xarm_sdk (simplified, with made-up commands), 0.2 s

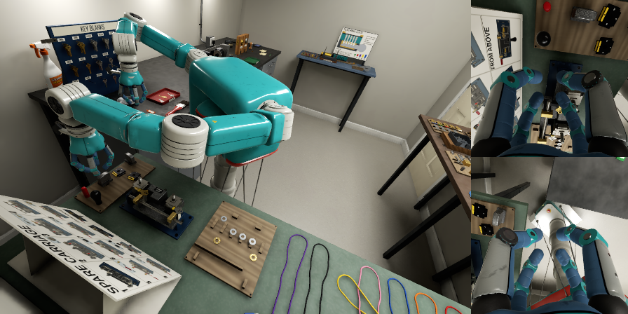R 341 -228 219, 0 0 -100, -100 1 0, 27, tips 0 -20 123, 20 0 123, 0 21 123, -20 0 123. L 532 77 182, 0 0 -100, -10 -99 0, 28, tips 0 21 123, 21 0 123, 0 -20 123, -21 0 123. Base. Camera 497 654 661, -50 -59 -64, -83 55 14
right.set_servo_cartesian([340.7, -228.0, 219.2, 180.0, -0.1, -90.5])
right.set_gripper_position(184)
right.move_thumb(0.0, -20.1, 122.7)
right.move_index(20.3, 0.0, 123.2)
right.move_middle(0.0, 20.7, 123.3)
right.move_ring(-20.3, 0.0, 123.3)
left.set_servo_cartesian([531.6, 77.5, 181.6, -180.0, -0.3, -6.0])
left.set_gripper_position(188)
left.move_thumb(0.0, 20.9, 122.9)
left.move_index(20.8, 0.0, 123.0)
left.move_middle(0.0, -20.3, 123.1)
left.move_ring(-20.6, 0.0, 123.3)
base.move(0.0, 0.0, 0.0)

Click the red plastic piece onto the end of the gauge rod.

right.set_servo_cartesian([341.2, -227.8, 219.1, 180.0, -0.1, -90.5])
right.move_thumb(0.0, -20.3, 122.7)
right.move_index(20.0, 0.0, 122.8)
right.move_middle(0.0, 20.8, 123.3)
right.move_ring(-20.6, 0.0, 123.4)
left.set_servo_cartesian([532.1, 77.8, 181.3, -180.0, -0.2, -6.0])
left.move_thumb(0.0, 21.0, 123.0)
left.move_index(20.4, 0.0, 122.4)
left.move_middle(0.0, -19.9, 122.6)
left.move_ring(-20.4, 0.0, 123.5)
base.move(3.0, 4.0, -5.1)
